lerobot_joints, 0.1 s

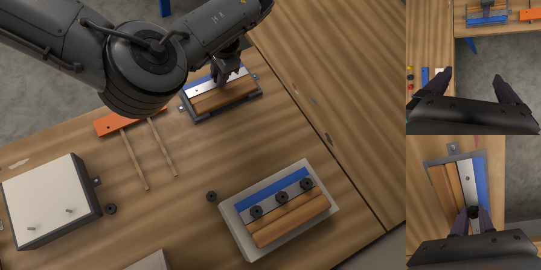R joints 53 44 -72 77 -75 -23 115, 491 -313 910, 0 0 -100, -2 100 0, 25. L joints 81 23 -86 90 -66 -6 -129, 529 -16 1107, 13 -39 -91, -96 18 -21, 94. Torso joints 578. Base. Camera 225 -660 1552, 21 30 -93, 89 -46 5
{"right_j1.pos": 53.4, "right_j2.pos": 44.0, "right_j3.pos": -72.0, "right_j4.pos": 77.2, "right_j5.pos": -75.0, "right_j6.pos": -22.8, "right_j7.pos": 114.9, "right_grip.pos": 27, "left_j1.pos": 80.7, "left_j2.pos": 22.7, "left_j3.pos": -86.0, "left_j4.pos": 89.9, "left_j5.pos": -65.9, "left_j6.pos": -5.6, "left_j7.pos": -129.2, "left_grip.pos": 100, "t1.pos": 578.0, "forward.pos": 0.0, "left.pos": 0.0, "turn_left.pos": 0.0}

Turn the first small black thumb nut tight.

{"right_j1.pos": 51.0, "right_j2.pos": 43.5, "right_j3.pos": -67.8, "right_j4.pos": 76.6, "right_j5.pos": -76.6, "right_j6.pos": -24.9, "right_j7.pos": 135.8, "right_grip.pos": 37, "left_j1.pos": 80.7, "left_j2.pos": 22.6, "left_j3.pos": -86.0, "left_j4.pos": 89.9, "left_j5.pos": -65.8, "left_j6.pos": -5.6, "left_j7.pos": -129.2, "left_grip.pos": 100, "t1.pos": 578.1, "forward.pos": 0.2, "left.pos": 0.1, "turn_left.pos": 0.0}
